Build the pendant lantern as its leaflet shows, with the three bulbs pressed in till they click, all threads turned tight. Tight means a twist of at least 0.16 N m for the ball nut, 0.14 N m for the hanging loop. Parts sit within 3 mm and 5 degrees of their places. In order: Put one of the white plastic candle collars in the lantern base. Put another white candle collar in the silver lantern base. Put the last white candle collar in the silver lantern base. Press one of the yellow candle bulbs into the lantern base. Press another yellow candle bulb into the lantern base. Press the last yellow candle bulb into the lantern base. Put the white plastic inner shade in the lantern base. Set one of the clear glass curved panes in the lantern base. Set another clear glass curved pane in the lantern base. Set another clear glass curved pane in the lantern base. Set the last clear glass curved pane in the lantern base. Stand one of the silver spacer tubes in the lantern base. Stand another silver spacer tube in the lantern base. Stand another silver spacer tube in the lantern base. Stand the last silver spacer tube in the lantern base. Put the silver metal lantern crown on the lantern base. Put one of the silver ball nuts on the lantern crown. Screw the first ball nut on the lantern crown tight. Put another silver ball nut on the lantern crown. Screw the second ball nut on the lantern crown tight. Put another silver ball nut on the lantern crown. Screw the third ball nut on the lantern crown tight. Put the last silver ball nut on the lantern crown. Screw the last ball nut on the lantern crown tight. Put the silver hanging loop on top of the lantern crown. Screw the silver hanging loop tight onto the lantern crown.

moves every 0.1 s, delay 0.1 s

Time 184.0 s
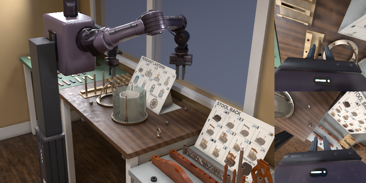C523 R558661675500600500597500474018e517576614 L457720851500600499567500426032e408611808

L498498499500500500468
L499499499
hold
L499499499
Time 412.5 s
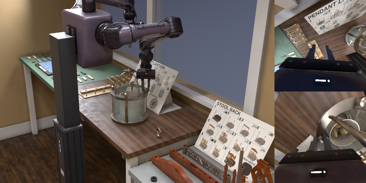C523 R515703738500600500405500531021e546598681 L490662839500600500505500400032e418574829

R499499499500558500500
R499499499500558500500
R499499499500558500500e501512496
R499499499500558500500
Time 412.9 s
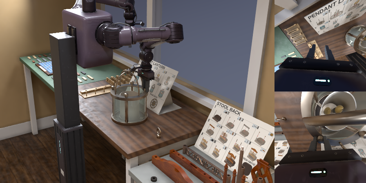C523 R515703738500600500465500594021e546603679 L490662838500600500505500400032e418574829

R499499499500558500500
R499499499500558500500e499506501
R499499499500559500500e500499501
R499499499500559500500
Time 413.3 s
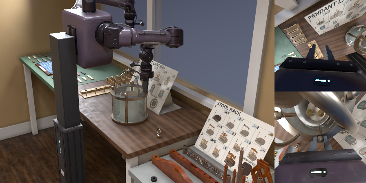C523 R515703738500600500540500592023e547606678 L490662838500600500505500400032e418574829

R499499499500559500500e500498501
R500500499500559500500
R500500498500556500500e500504499
R500500498500542500500e500499501
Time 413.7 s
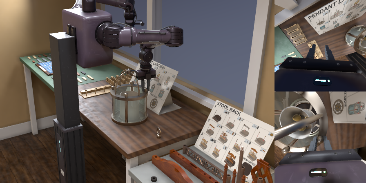C523 R515703738500600500597500526023e546607678 L490662839500600500505500400032e418574829

R499500498500526500500e500494503
R499500498500513500500
hold
hold
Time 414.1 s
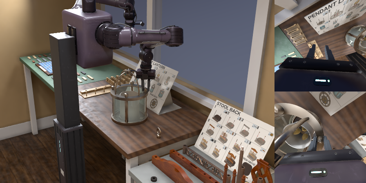C523 R515703738500600500598500482022e546606678 L490662839500600500505500400032e418574829

R499499498500500500510
hold
hold
hold
R500497498
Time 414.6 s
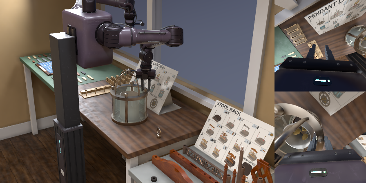C523 R515703738500600500598500482032e546606678 L490662839500600500505500400032e418574828

R500484497e501487498
R501470494500501500518e501470495
R504462485e501466484
R507462475500501500500e500465472
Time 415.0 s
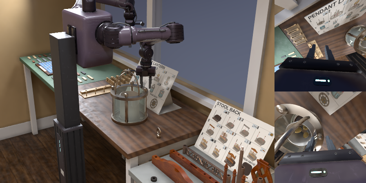C523 R515696737500600500598500481046e547599677 L490662839500600500505500400032e418574829

R509477466500502500500e500476464
R511496459500503501500e500495457
R512516457500503501500e499509459
R512528460500503500500e498517463
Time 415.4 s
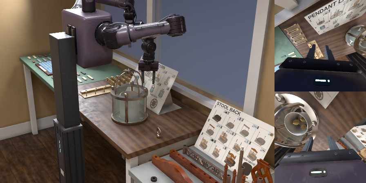C523 R519687723500600500598500478050e547590661 L490662838500600500505500400032e418574829

R511533462e496523465
R511535463500502500500
R510535463500503500500
R509535463500503499500
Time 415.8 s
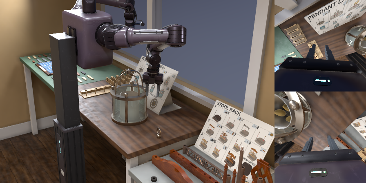C523 R525703704499600500597501474050e543600639 L490662838500600500505500400032e418575828

R509535464500502499500e487521467
R511535464500502500500e484521468
R510536465500503500500e484518473
R509536469e487516481
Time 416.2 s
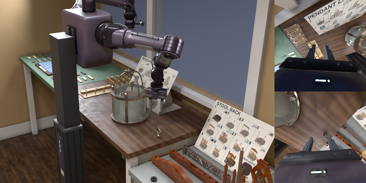C523 R530719688499600500595501470050e537609625 L490662838500600500505500400032e419574829

R507529477500501499500
R503520485
R501510493500501500500
hold
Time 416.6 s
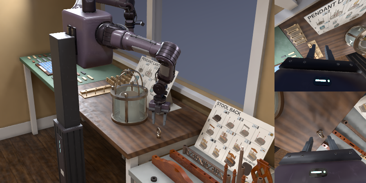C523 R532731679500600499595500469050e534612622 L490662838500600500505500400032e419574828

hold
hold
hold
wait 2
R499499501
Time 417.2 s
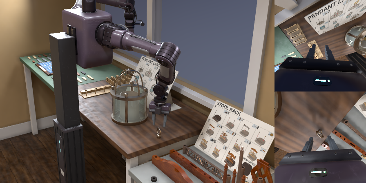C523 R532731679500600500595500468050e534612622 L490662838500600500505500400032e419574829

hold
hold
hold
R498504500501488500500
R498509500501475500500e501507504
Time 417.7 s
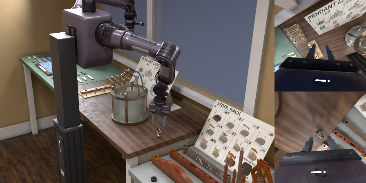C523 R532731680500600500596500471050e534612623 L490662838500600500505500400032e419574829

R498512499500467500500e502508504
R499513500500463500500e505506509
R499512500500465499500e504506508
R499512501501471499500e501508504
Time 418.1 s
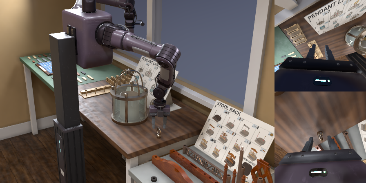C523 R532736679499600500599501515050e535615624 L490662838500600500505500400032e419574828

R499516499500482500500
R499520499500492500500
R499521499
R499519499500500500460
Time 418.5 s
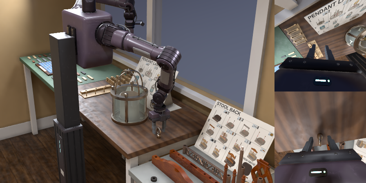C523 R532745680500600500590500544050e536620629 L490662838500600500505500400032e419574828

R499511500500500500460
R499503500500500500460
hold
hold
